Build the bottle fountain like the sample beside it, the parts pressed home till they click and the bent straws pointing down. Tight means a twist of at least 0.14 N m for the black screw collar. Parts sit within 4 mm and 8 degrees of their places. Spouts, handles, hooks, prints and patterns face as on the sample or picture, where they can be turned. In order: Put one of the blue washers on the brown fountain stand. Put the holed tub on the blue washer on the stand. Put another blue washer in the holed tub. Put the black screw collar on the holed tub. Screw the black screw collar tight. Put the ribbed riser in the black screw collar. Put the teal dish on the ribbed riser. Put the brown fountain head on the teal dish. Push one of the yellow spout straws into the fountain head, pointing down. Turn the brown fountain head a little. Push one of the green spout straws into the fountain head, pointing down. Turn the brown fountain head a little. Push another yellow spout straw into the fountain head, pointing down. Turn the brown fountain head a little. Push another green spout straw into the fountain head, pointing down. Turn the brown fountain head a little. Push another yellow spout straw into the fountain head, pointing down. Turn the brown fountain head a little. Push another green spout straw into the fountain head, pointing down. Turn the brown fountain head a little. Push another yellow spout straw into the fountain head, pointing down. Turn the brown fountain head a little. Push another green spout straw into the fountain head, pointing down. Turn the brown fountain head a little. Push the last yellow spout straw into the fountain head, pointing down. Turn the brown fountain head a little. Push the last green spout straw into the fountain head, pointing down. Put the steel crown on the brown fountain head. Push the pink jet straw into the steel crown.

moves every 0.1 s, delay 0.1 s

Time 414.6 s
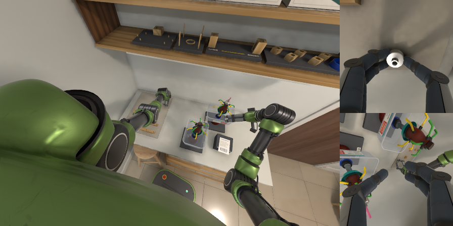C557 R587646335435569530425444465030t500476646i512523647m488523647e573645249 L490722424500600500538500592022t500519644i512480647m488480646e468628331

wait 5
L499495498
L500490497
L501481496499502500500
L504472493498504500500
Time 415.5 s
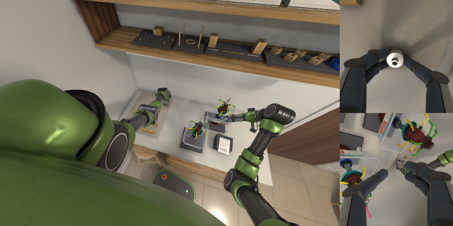C557 R587646335435569530425444465030t500476646i512523647m488523647e573645249 L490721424500600500538500592022t500519644i512481647m488480646e468629330

L511462487496507501500
L518455479495511502500
L526452470493515502500
L531453461493518502500
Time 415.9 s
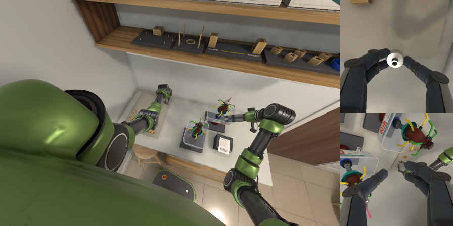C557 R587646335435569530425444465030t500476646i512523647m488523647e573645249 L493710421499600497545503589022t500519644i512481647m488480646e468634324

L534455455493520502500
L536457451494520502500
L535457449495520501500
L534458448496520501500
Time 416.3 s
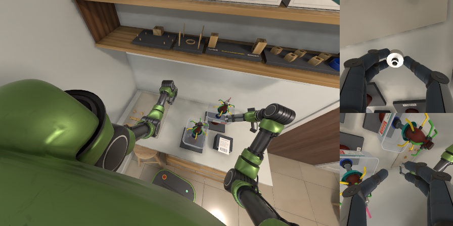C557 R587646335434569530425444465030t500476646i512523647m488523647e573645249 L504696408495599491562510578022t500519644i512481647m488480646e470639316

L532457447497520501500
L531456447498520500500
L530455447499520500500
L529455446500520499500
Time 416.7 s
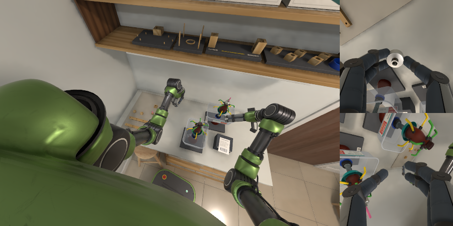C557 R587646335434569530425444465030t500476646i512523647m488523647e573645249 L514682391492599489577513562022t500519644i512481646m488480646e472643308

L529455446500520499500
L529456446501519499500
L530458446501519498500
L530460445501520498500
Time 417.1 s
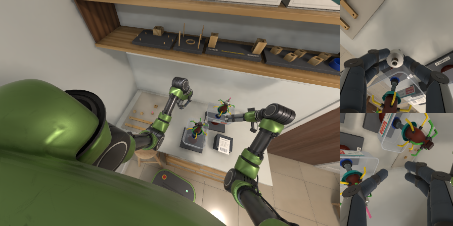C557 R587646335434569530425444465030t500476646i512523647m488523647e573645250 L524667374490599493589512544022t500519644i512481647m488480646e475646302

L530462443501520497500
L530464441501521497500
L530468439501521497500
L529473438501521497500
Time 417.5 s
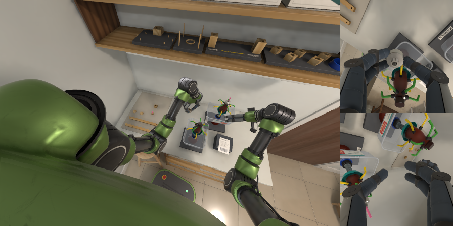C557 R587646335434569530425444465030t500476646i512523647m488523647e573645250 L533655356492600497597509523022t500519644i512481647m488480646e478647297

L526480441500520497500
L522487447500518497500
L516494460500514498500t500482493i500518493m500518493
L511498473500510498500
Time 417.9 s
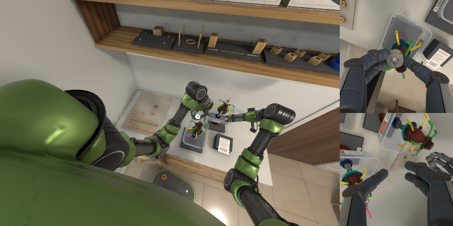C557 R587646335434569530425444464030t500476646i512523647m488523647e573645250 L542648338494600500600506501022t500519644i512481646m488480646e481648292

L506500485
hold
hold
hold
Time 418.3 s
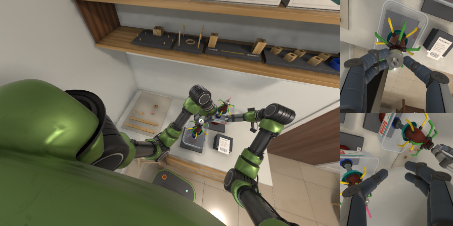C557 R587646335434569530425444465030t500476646i512523647m488523647e573645250 L545647331496600501600504492022t500520644i512481646m488480646e481648290

hold
hold
hold
L498501500
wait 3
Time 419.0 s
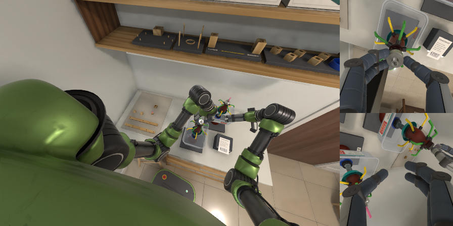C557 R587646335434569530425444465030t500476646i512523647m488523647e573645250 L545648331496600500600504492022t500520644i512481646m488480646e481648289

hold
L499502500501500501500
L499506501500500502500
L499507501
L499507500500500501500
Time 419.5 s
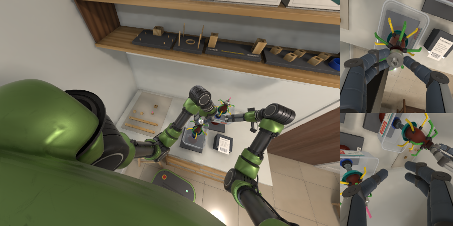C557 R587646335434569530425444465030t500476646i512523647m488523647e573645250 L545649331495600500600505492022t500520644i512481646m488480646e481648289

L499505500
L499504499
hold
hold
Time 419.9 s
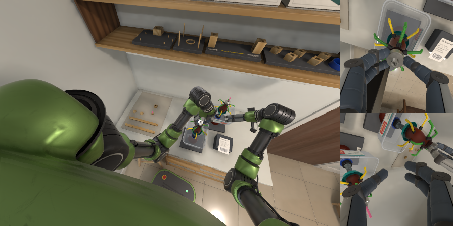C557 R587646335434569530425444465030t500476646i512523647m488523647e573645250 L545651331494600501599506492022t500520644i512481646m488480646e480649289

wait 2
L499502500t500473487i500526488m500525489
L498504500t500467482i500531485m500530486
L498507499m500531485
L498509499t500466482
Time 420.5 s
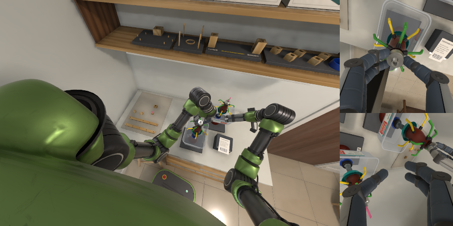C557 R587646335434569530425444465030t500476646i512523647m488523647e573645250 L545652331494600501599506492021t500519644i512481646m488481646e480649288

L498510499i500530485
L498510499
L498512500
R499500500 L499513500
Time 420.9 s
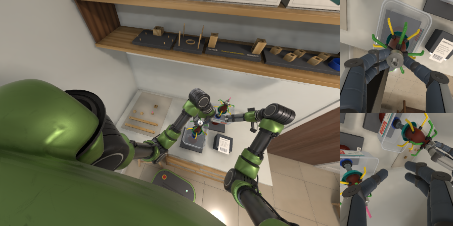C557 R587646335435569531425444464030t500476646i512523647m488523647e573645250 L545653332495600501600505492021t500519644i512482646m488481646e479650288

Lt500465480i500529487m500529487
hold
L498511500
hold
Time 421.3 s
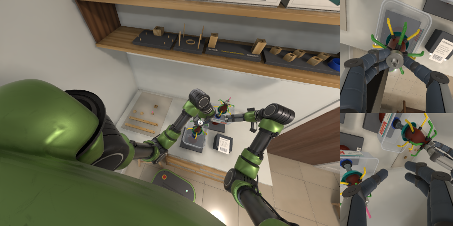C557 R588646335434569531425444464030t500476646i512523647m488523647e574645251 L546654332495600501600505492020t500518643i512481646m488480645e479650288

hold
L498505499
L499500499t500474487i500523491m500523491
L499500500t500491497i500508498m500508498
Lt500501500i500499500m500499500
Lt500502500i500499500m500499500
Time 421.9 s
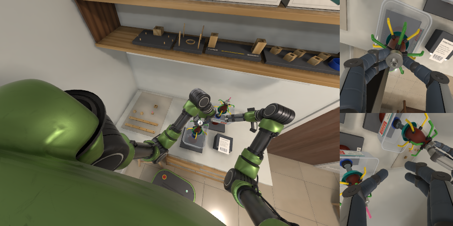C557 R587646335434569530425444465030t500476646i512523647m488523647e573645250 L546654332494600501599506492021t500518643i512480646m488480646e479649288

Lt500503500i500498500m500498500
Lt500503500i500497500m500497500
hold
hold
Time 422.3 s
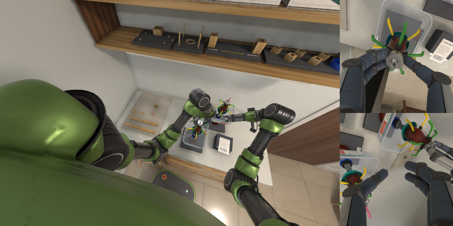C557 R587646335434569530425444465030t500476646i512523647m488523647e573645250 L545654332494600501599506492028t500522643i512477647m488477646e479649288

L499499499t500502501i500497500
Lt500503501m500499500
Lt500504501m500499500
L499496499t500503501
L499491499t500502501m500499500
L497483502500499499500
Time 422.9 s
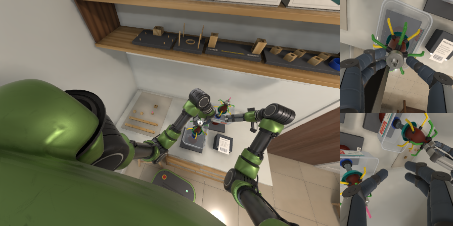C557 R587646335434569530425444465030t500476646i512523647m488523647e573645250 L545653331494600501599506492036t500527645i512474647m488474646e479649288

L494477505500496498500
L487476514500492497500
L478481524500487497500t500496500i500504500m500504500
L467494534500483498500t500492500i500507500m500507500
